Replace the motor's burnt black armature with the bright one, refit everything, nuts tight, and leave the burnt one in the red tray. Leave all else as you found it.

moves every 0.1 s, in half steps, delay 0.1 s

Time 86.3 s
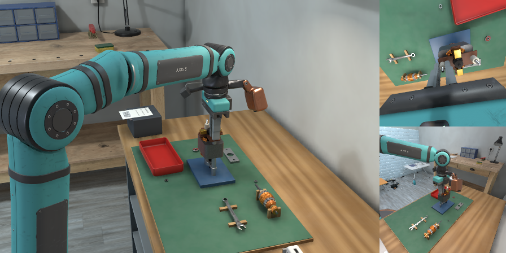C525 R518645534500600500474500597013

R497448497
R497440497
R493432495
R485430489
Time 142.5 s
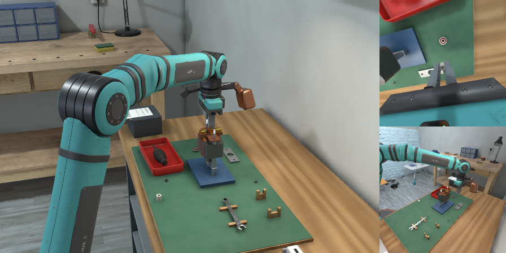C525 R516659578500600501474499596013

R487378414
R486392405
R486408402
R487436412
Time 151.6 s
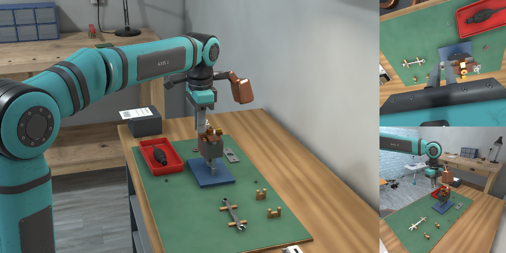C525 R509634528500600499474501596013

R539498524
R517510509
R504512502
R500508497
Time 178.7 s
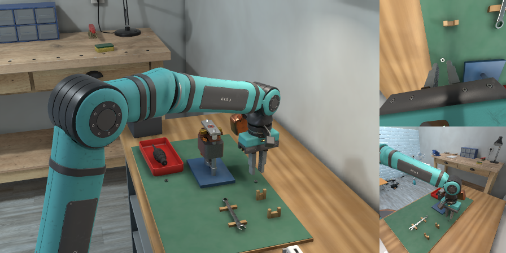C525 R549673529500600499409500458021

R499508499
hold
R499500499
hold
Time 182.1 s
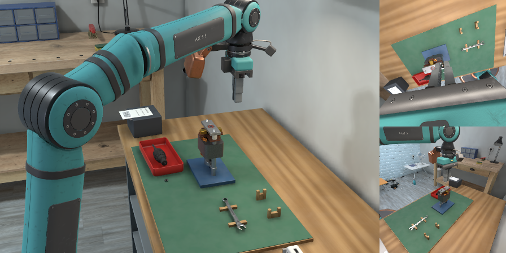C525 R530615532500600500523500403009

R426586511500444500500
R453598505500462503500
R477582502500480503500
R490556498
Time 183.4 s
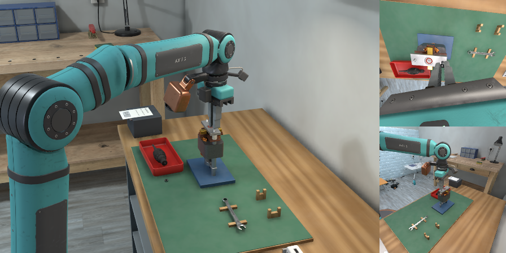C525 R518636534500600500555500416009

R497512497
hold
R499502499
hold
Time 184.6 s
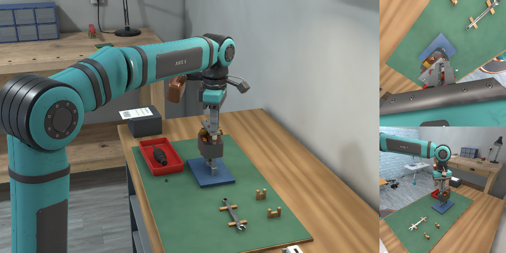C525 R518638534500600499464499407009

R499498499501634499500
R499498499501634499500
R499498499501632499500
R499498499501632499500
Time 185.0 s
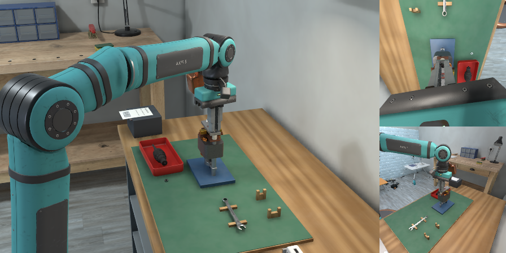C525 R518638534500600500407500463009

R499498499501632499500
R499498499501634499500
R499498499500634500500
R500498497500632500500
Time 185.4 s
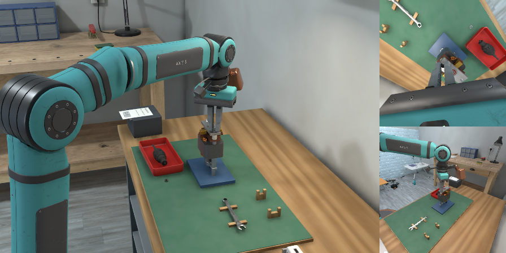C525 R518638534500600500410500543009

R500498497500632500500
R500498497499632499500
R500498497499634499500
R500498497499632499500
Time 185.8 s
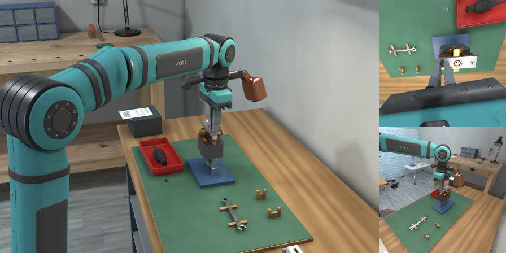C525 R518638534499600500470500595009

R500498497499632499500
R500498497500632500500
R500498497500634500500
R500498497500634500500
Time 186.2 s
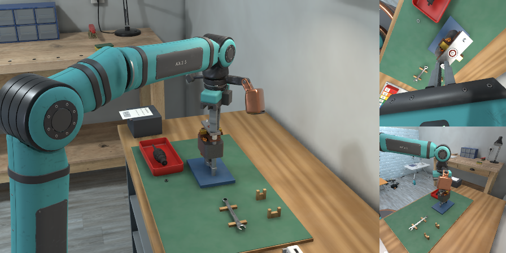C525 R518638534500600501549500587009

R500498497499634499500
R500498497499632501500
R497498497499632501500
R497498497500632500500
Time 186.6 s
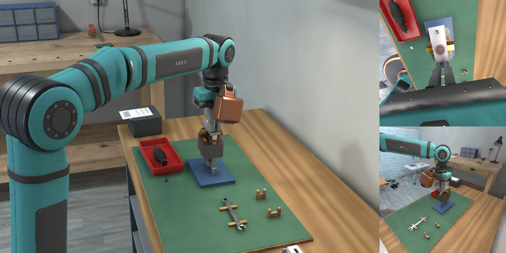C525 R518638534500600500597500523009

R497498497500626500500
R499498496500588500500
hold
hold
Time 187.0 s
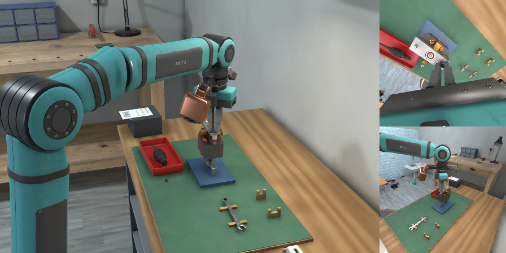C525 R518638534500600500590500457009

hold
hold
R499498499500500500500
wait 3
R497496497500456500510
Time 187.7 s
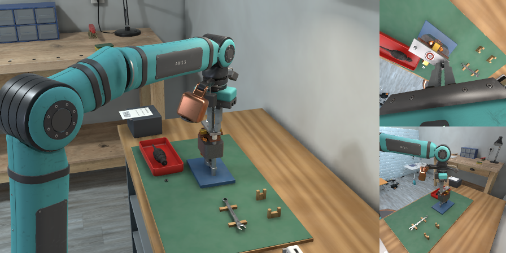C525 R518638534500600500589500455009

R500496497500410500508
R500496497500378500500
R499496499500370500500
R497496497500366500500
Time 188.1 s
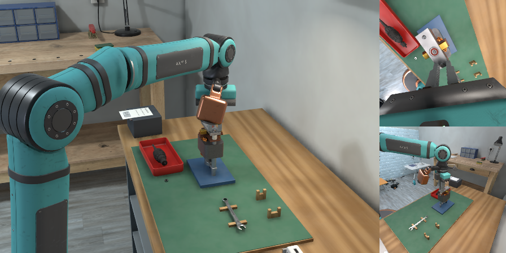C525 R518638534500600500600500506017

R497496497500366500500
R497498497500366500500
R499498499501366499500
R499498499501366499500
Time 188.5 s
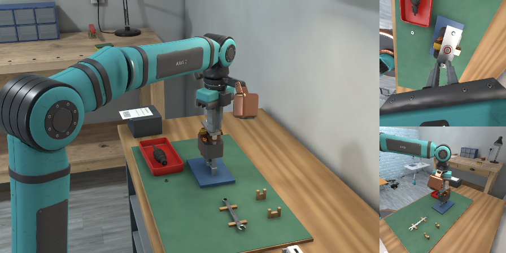C525 R518638534499600500563501578017

R499496496501366499500
R499496496501366499500
R497496497501366499500
R499498499500366500500
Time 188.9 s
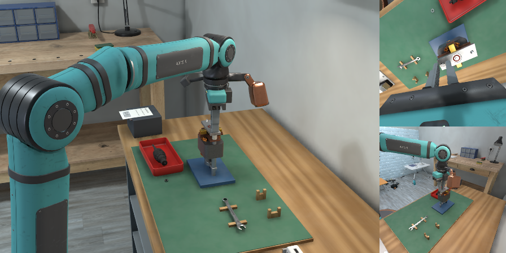C525 R518638534500600500485500599017

R499498499500366500500
R499498499500366500500
R497496497501366499500
R497496497500366500500
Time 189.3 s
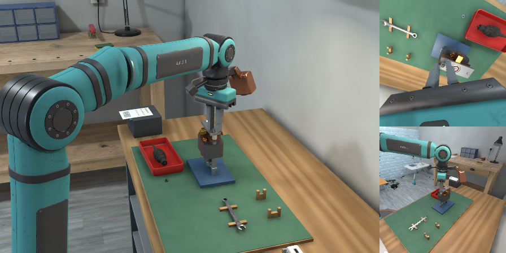C525 R518638534500600500417500556017

R499496496501366501500
R500498497501366501500
R500498497501366501500
R499498499500366500500
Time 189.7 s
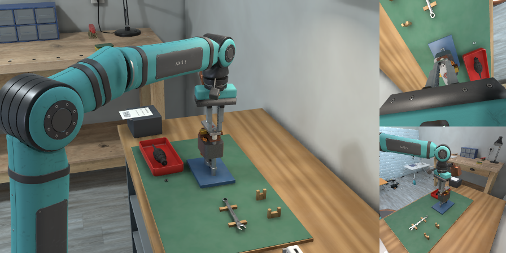C525 R518638534500600500403500476017

R499496499500366500500
R499496499500366500500
R499496499500366500500
R499498499500366500500
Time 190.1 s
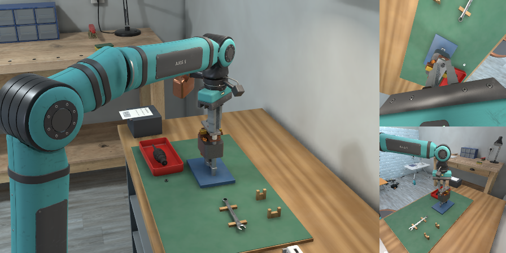C525 R518638534500600500452500412017

R499498499500398500500
R497498497500444500483
R499496496500514500500
R499496496500574500500
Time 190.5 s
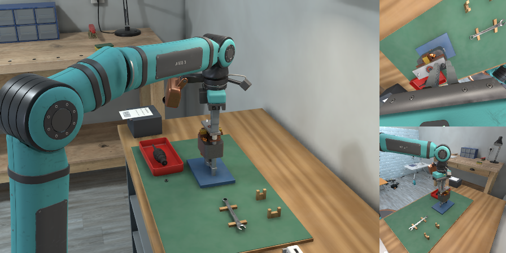C525 R518638534500600500505500400010

R500496497500616500500
R499496499500632500500
R499496499500634500500
R499496499500634500500
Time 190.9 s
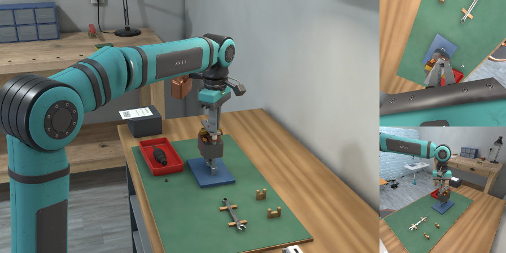C525 R518638534500600500441500419009

R499496499500634500500
R500496497501634499500
R500496497501634499500
R500496497501634499500
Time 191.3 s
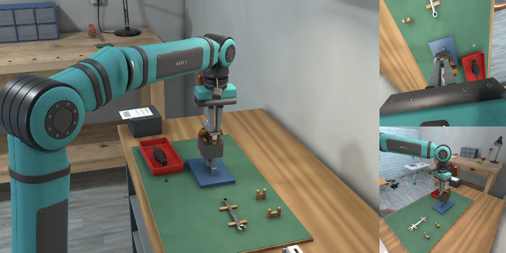C525 R518638534499600500401499489009

R499496499500634500500
R499496499499634499500
R499496499499634499500
R497496497499634499500
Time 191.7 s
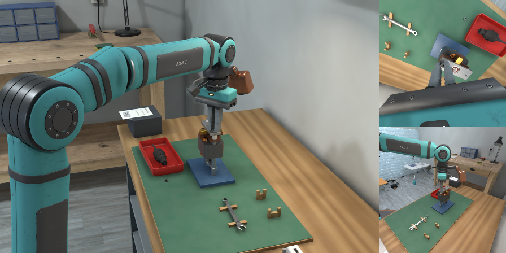C525 R518638534499600500425500566009

R497496497501634499500
R497496497500634500500
R500496497500634500500
R499496499500634500500
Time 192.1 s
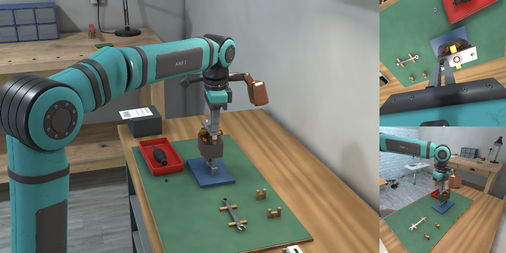C525 R518638534500600501498499600009

R499496499500634500500
R499496499499634501500
R499496499499634501500
R499496499500634500500
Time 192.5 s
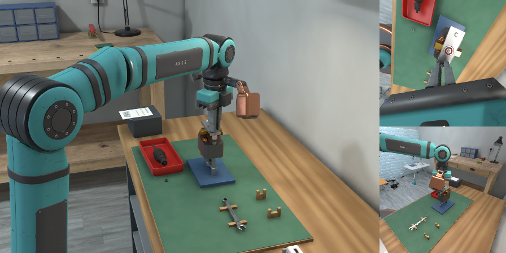C525 R518638534500600500572500569009

R499496499500634500500
R499496499500634500500
R499496499500634500500
R499496499500610500500
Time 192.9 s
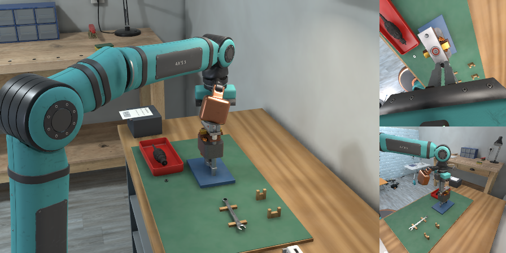C525 R518638534500600500600500493009

R499496499501566501500
hold
hold
hold
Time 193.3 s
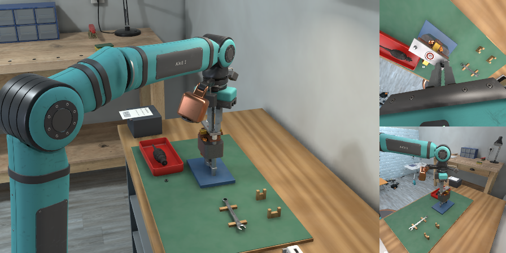C525 R518639534500600500590500456009

hold
R499496499500454500510
R499496499500408500508
R499498496500374500500
R499498496501368499500
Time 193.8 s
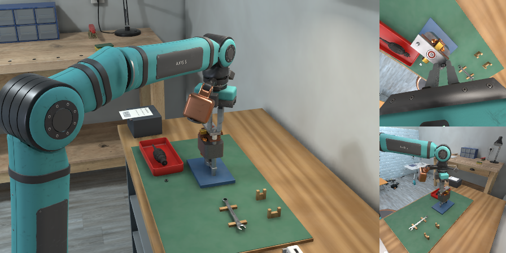C525 R518638534500600500597500478017

R499498496501366499500
R499496499501366499500
R499498499500366500500
R499498499500366500500
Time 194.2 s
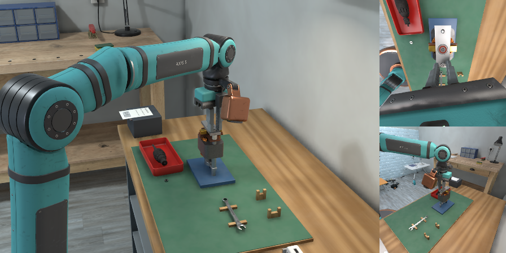C525 R518638534500600500583500556017

R497498497501366499500
R497496497501366499500
R497496497501366499500
R499496499501366499500
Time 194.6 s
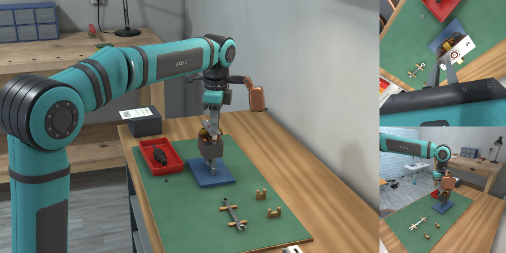C525 R518638534500600500514500599017

R499498499501366499500
R499498496500366500500
R499498496500366500500
R500496497500366500500
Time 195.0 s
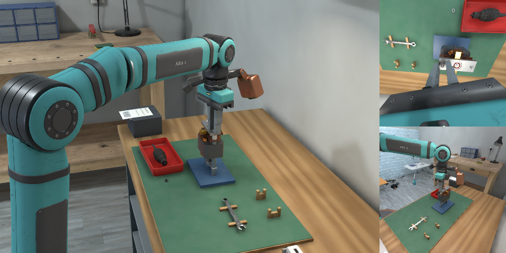C525 R518639534500600500436500577017

R499496499501366501500
R499496499501366501500
R499498499500366500500
R499498499501364499500
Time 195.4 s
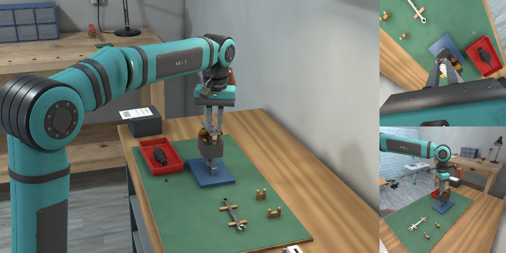C525 R518638534500600500400500505017

R497498497500364500500
R499496496500366500500
R500496497500366500500
R499496499500366500500
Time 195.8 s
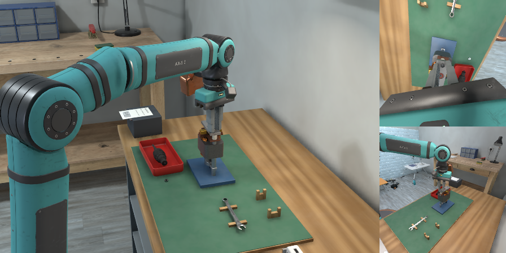C525 R518639534500600500429500429017

R499498499499368501500
R499498499499404501500
R499498499500452500483
R497496497500520500500
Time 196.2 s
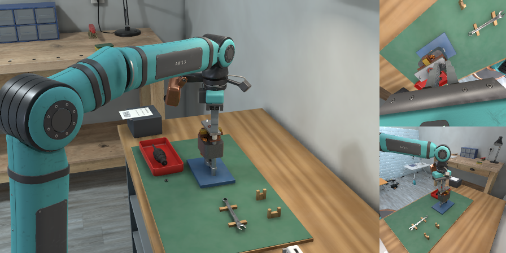C525 R518639534500600500499500400017

R497496497500578500500
R497496497500618500500
R497496497500632500500
R497496497500636500500
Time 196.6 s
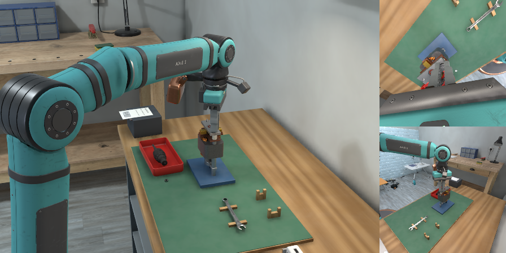C525 R518639534500600500467500405009

R499496499501634501500
R499496499501634499500
R499496499501634499500
R499496499501634499500
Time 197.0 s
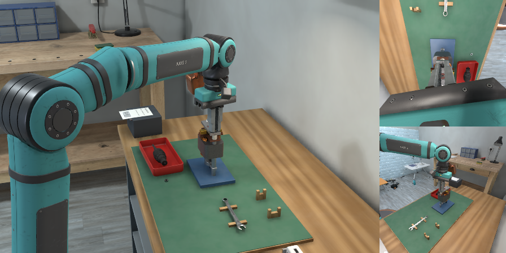C525 R518639534500600499408499461009

R499496499501634499500
R499496499501634499500
R499496499500634500500
R499496499500634500500
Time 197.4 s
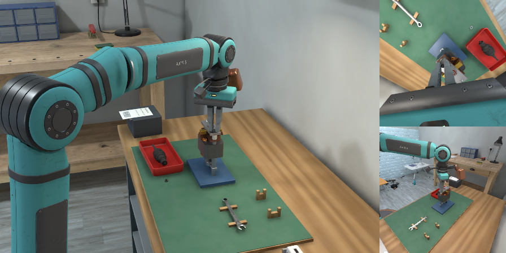C525 R518639534500600500409500541009

R499496499500634500500
R500496497499634499500
R500496497499634499500
R500496497499634499500
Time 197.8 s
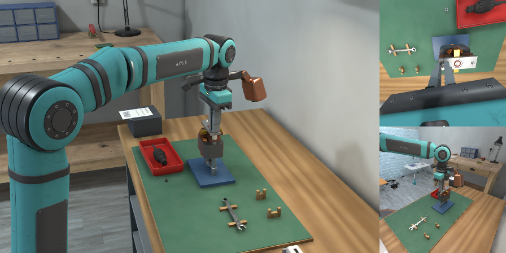C525 R518639534499600500469499595009

R500496497499634499500
R500496497500634500500
R500496497500634500500
R500496497500634500500
